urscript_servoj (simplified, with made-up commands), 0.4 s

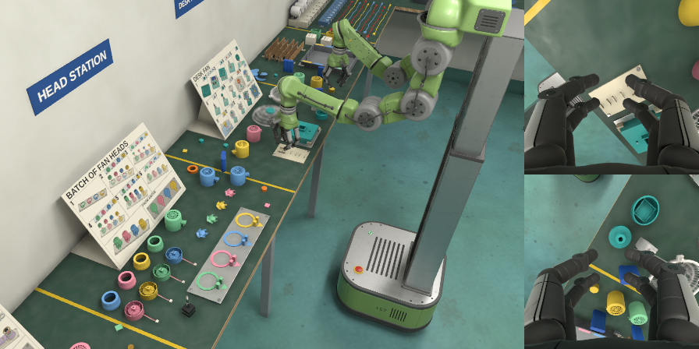R joints 18 5 19 93 112 158 58, 470 -324 139, 1 0 -100, 81 58 0, 33, tips 19 -25 147, 18 25 147, -18 25 146, -18 -25 146. L joints -5 0 45 55 137 124 -71, 533 153 96, 0 -1 -100, 84 -54 1, 33, tips 19 25 147, 18 -24 146, -18 -24 146, -18 24 147. Torso joints 787. Base. Camera 71 1605 1197, 27 -72 -64, -93 -38 3
right: servoj([0.3159, 0.0906, 0.3320, 1.6147, 1.9491, 2.7519, 1.0117])
right: rq_move(188)
right: set_thumb([0.019, -0.025, 0.147])
right: set_index([0.018, 0.025, 0.147])
right: set_middle([-0.018, 0.025, 0.146])
right: set_ring([-0.018, -0.025, 0.146])
left: servoj([-0.0932, 0.0047, 0.7800, 0.9583, 2.3981, 2.1609, -1.2326])
left: rq_move(189)
left: set_thumb([0.019, 0.025, 0.147])
left: set_index([0.018, -0.024, 0.146])
left: set_middle([-0.018, -0.024, 0.146])
left: set_ring([-0.018, 0.024, 0.147])
set_torso([0.787])
set_base([0.000, 0.000, 0.0000])

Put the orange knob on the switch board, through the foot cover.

right: servoj([0.3151, 0.0910, 0.3317, 1.6144, 1.9486, 2.7513, 1.0125])
right: rq_move(187)
left: servoj([0.1317, 0.0098, 0.8059, 0.9293, 2.3876, 2.1677, -1.4160])
left: rq_move(188)
left: set_thumb([0.019, 0.024, 0.146])
left: set_middle([-0.018, -0.025, 0.147])
left: set_ring([-0.018, 0.025, 0.147])
